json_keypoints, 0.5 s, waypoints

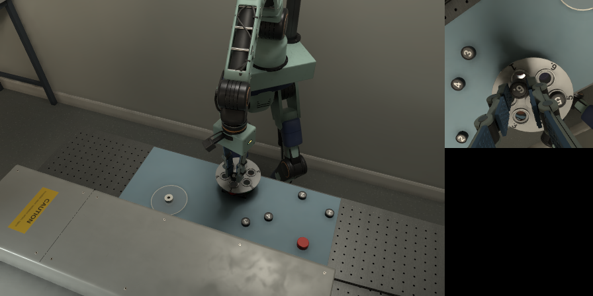R 480 -276 113, 1 0 -100, -81 -59 -1, 24. Camera 1124 -484 941, -66 18 -73, 29 96 -2
{"arm": {"points": [479.2, -275.4, 233.4, 498.2, -262.5, 113.5, 462.4, -288.7, 113.3]}}

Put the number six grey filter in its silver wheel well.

{"arm": {"points": [442.7, -294.3, 220.2, 457.4, -285.3, 100.3, 429.1, -303.3, 100.1]}}
